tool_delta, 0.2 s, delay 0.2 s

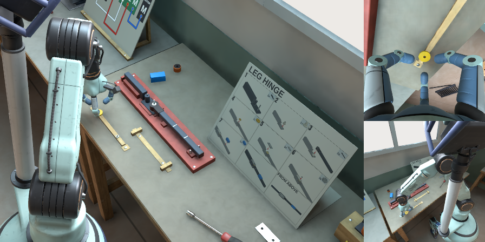R -286 1116 1094, 0 100 0, -81 0 -58, 45, tips 0 -30 133, 26 15 133, -26 15 133. Base. Camera 1996, 0 74 68, 100 -1 0

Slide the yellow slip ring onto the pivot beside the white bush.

R499500532500500500501t500500500i500501499m500500500
